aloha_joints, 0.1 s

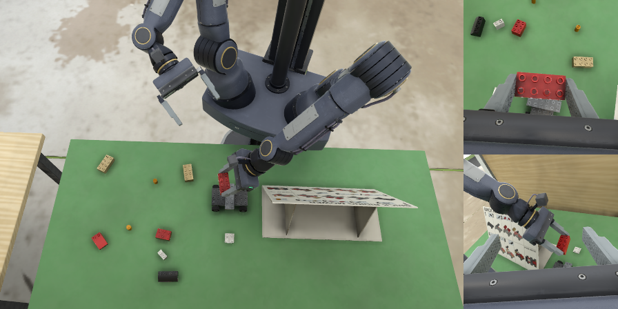R joints 19 -20 -5 135 58 65 79, 317 -152 438, 48 81 -34, 79 -56 -25, 110. L joints -25 32 -1 123 50 7 91, 410 -34 233, 29 -52 -80, -88 -48 0, 63. Torso joints 573. Base. Camera 769 94 1214, -42 -13 -90, -36 93 3
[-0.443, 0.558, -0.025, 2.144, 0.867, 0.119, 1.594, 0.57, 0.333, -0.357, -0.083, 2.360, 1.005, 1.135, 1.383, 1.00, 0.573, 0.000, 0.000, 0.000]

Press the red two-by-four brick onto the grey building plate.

[-0.107, 0.749, 0.308, 2.146, 0.844, -0.075, 1.405, 0.48, 0.333, -0.356, -0.083, 2.360, 1.005, 1.136, 1.383, 1.00, 0.573, 0.000, 0.000, 0.000]
